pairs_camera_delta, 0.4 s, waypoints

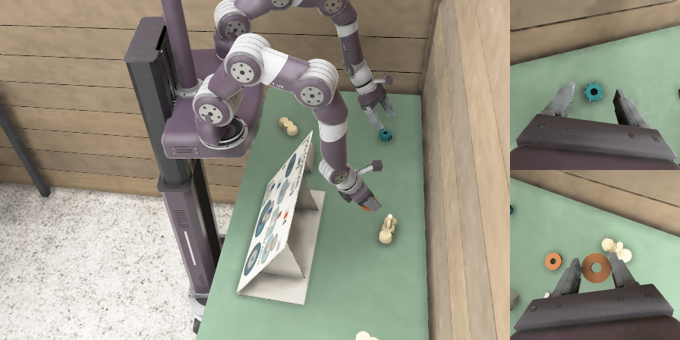R 336 85 1511, 58 39 72, 38 65 -66, 53. L 451 -176 1803, 52 80 30, -62 60 -51, 72. Base. Camera 1287, -8 -69 -72

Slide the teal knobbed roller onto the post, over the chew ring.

R: position x=+4 y=+20 z=-26 rotation rx=+0.7 ry=+4.4 rz=+3.2 grip=-10 | L: position x=+0 y=+0 z=+0 rotation rx=+0.0 ry=+0.0 rz=-0.2 | base forward=+0 left=+0 turn_left=+0.0
